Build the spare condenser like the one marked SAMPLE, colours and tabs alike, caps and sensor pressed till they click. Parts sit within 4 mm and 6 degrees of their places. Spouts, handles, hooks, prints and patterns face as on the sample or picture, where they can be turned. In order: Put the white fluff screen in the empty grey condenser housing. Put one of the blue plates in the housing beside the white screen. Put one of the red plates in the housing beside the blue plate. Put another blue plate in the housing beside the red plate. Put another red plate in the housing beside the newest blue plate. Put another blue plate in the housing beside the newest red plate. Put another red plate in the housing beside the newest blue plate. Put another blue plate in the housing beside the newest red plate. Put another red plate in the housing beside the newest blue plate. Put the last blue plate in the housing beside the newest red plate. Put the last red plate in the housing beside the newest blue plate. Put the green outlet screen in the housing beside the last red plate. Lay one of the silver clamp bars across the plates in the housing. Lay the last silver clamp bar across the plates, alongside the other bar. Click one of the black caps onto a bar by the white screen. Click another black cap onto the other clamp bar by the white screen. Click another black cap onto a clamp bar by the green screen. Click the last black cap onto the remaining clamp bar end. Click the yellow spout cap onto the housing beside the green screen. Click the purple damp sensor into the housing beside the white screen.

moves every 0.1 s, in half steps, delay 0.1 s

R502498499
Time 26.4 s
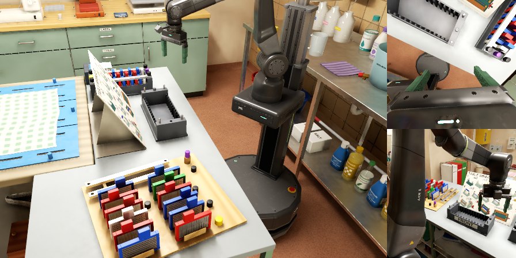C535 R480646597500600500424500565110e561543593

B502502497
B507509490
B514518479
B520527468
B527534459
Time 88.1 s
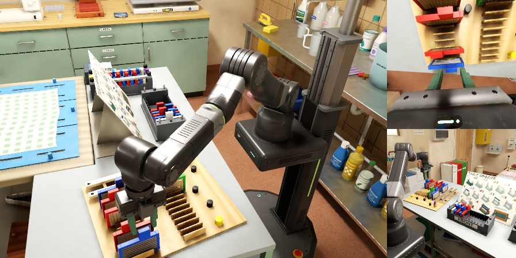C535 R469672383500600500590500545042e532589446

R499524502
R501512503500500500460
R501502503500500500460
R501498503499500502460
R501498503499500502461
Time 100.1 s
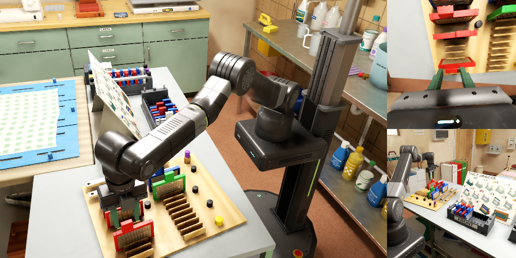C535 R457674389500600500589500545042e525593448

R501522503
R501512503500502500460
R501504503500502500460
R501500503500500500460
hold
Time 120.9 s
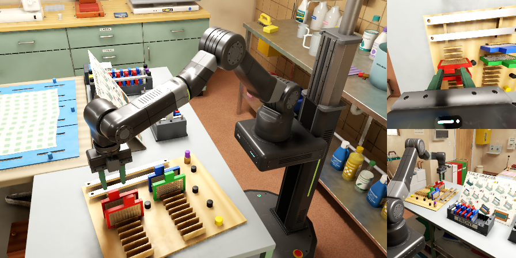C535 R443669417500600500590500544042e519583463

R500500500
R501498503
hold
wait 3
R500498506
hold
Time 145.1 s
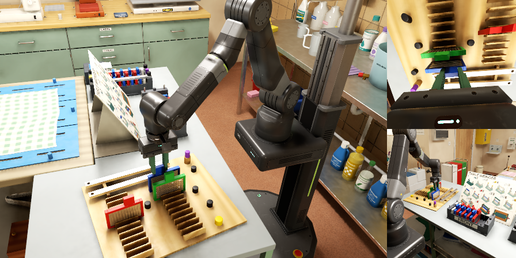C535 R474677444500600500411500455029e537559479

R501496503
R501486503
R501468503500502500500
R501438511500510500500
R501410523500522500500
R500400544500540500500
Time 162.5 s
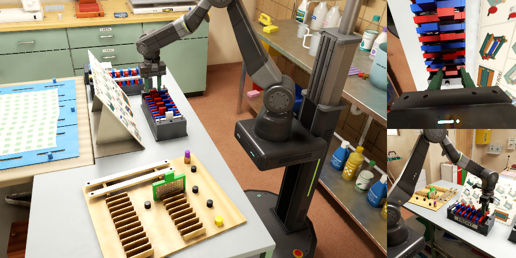C535 R458671570500600500406500467042e525557536

R512482445
R518492415500498500500
R522498391
R525498377500498500500
R527500372500496500500
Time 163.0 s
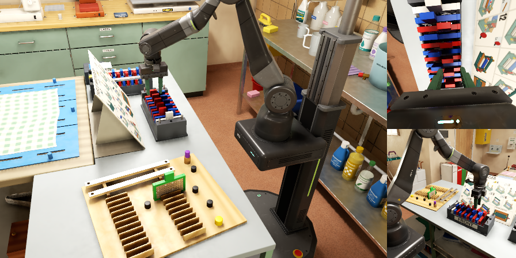C535 R462668549500600501406500466042e532552525

R525498369500496500500
R525498371500496500500
R527498372498494499500
R527500372498494499500
R525498371498494499500
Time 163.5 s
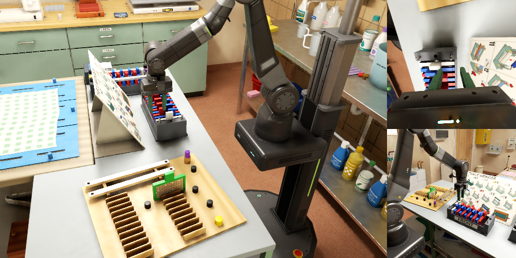C535 R468668515500600501407501462042e539549511

R525498371498494499500
R525498371497496501500
R525500371497496501500
R525500371498496499500
R523500370498496499500
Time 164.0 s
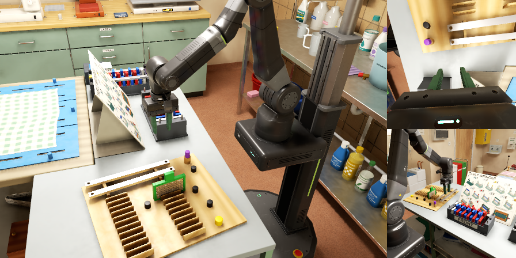C535 R475668480500600501409500458042e543549497

R525498371498496499500
R524500373498496499500
R522502381
R521506395
R516506421
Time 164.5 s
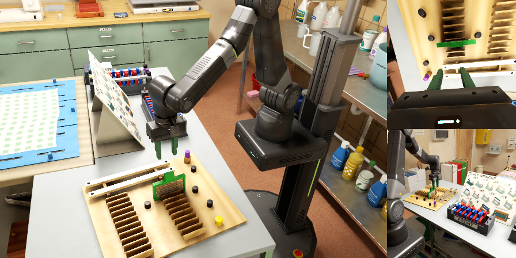C535 R481668446500600501410500456042e544554482

R511506449
R505504474
R503502491
R502500501500498500500
R501498503
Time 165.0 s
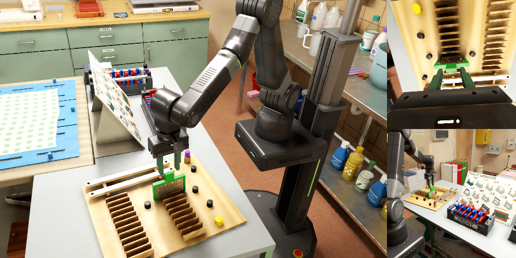C535 R482670436500600500410500455042e544556478

hold
hold
hold
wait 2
R502498507
hold
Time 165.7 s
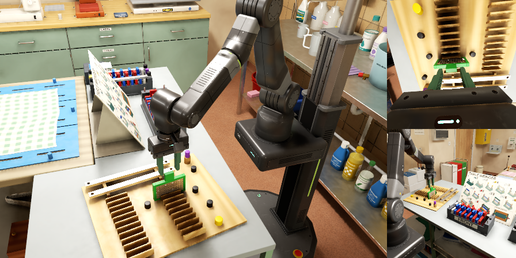C535 R482670436500600501411500455042e544556478

hold
R501498503
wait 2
R501502503
R501510503
R501522503498500499500
R499530502
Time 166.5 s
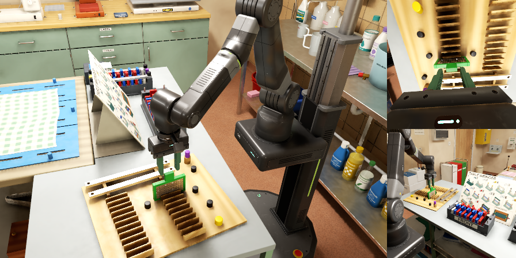C535 R482672437500600500411500455042e543557478

R499528502
R502516501499500502460
R504506501499500502460
R503500503500500500460
R501500503500500500468
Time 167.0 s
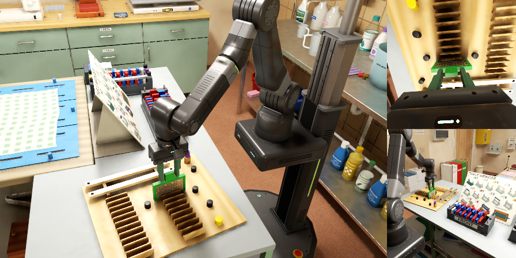C535 R482677437500600500411500455029e541558476

hold
R501490503
R501476503
R500446513
R497414527
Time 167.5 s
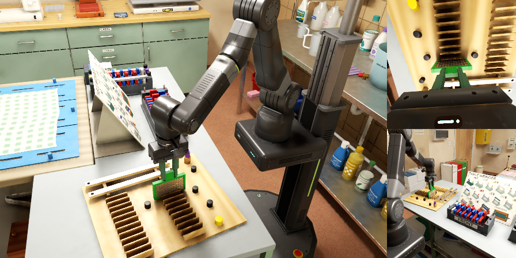C535 R482672437500600500411500455029e543556479

R491398556500502500500
R488402585
R483424612
R480450628500502500500
R480474635502504501500
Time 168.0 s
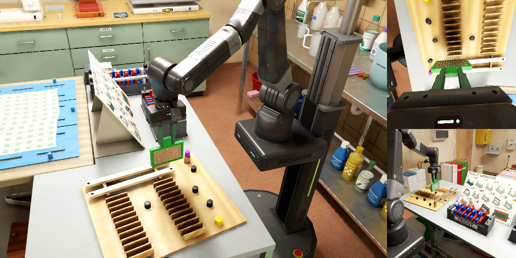C535 R479651457500600499410500456029e551546497

R481490637502504501500
R481498637502504501500
R478500638502506501500
R478500638502506501500
R479500636502506501500
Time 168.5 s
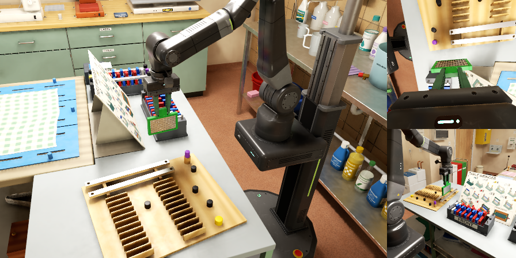C535 R473649494500600499408500460029e552544510

R479500636502506501500
R479500636
R479500636500504500500
R479500636500506500500
R478500638502506501500
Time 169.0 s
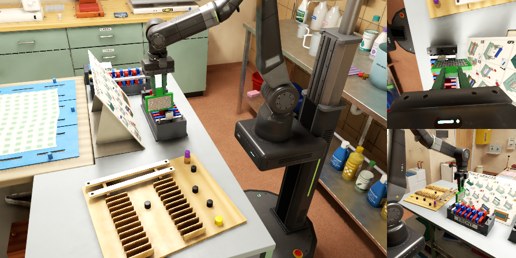C535 R467649530500600499407500464029e547545521

R479500636
R480500635502502501500
R479500630
R483500612503502499500
R487500588
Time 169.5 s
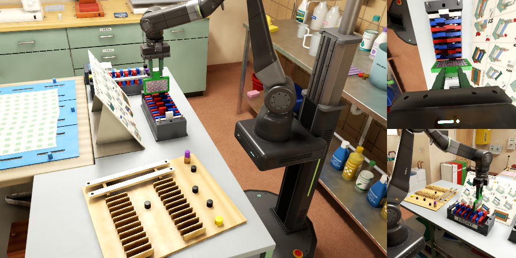C535 R461649568500600499406500467029e537550533

R491500556
R497500528
R501498511
hold
hold
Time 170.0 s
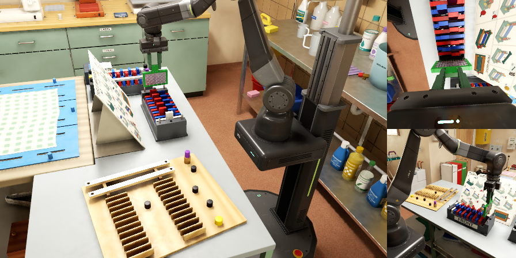C535 R460649577500600500406501467029e534552537

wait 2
R503498497
R504498495
R502498494
hold
R503498497
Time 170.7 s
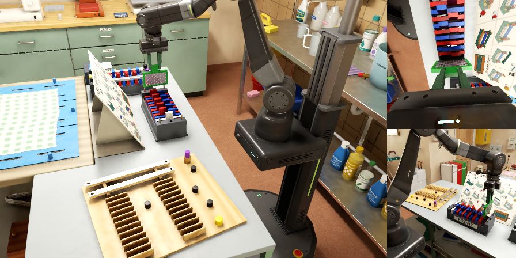C535 R460649576501600500406501467029e534552537

hold
hold
R503504499
R503514499
R503534499
R503556499501500503500
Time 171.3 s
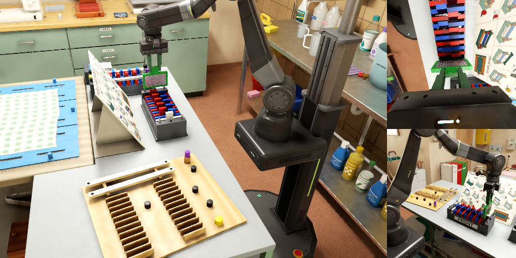C535 R460653576501600500406501467029e533552537

R503568499
R503572497
R503566499500500500500
R503556499
R503542499
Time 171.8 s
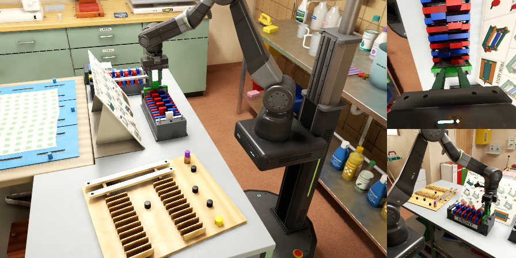C535 R460671576500600500406500467029e525557539

R503530497
R503516499
R503506499
hold
hold
R503500499500500500513
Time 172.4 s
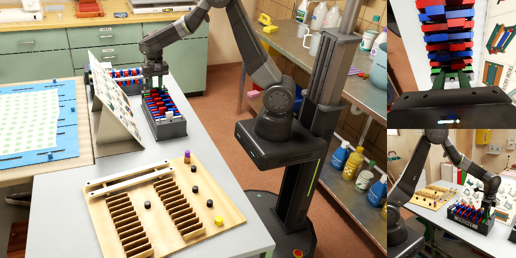C535 R460676576500600501406500467029e523559540

hold
hold
hold
hold
hold
R503490499
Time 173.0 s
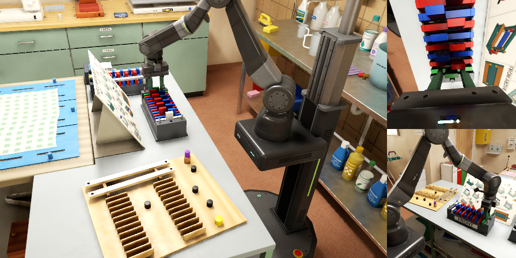C535 R460676576500600500406500467042e523559540

R503476499
R502466494
R502462488500502500500
R502466469500508500488
R505480442500518500500
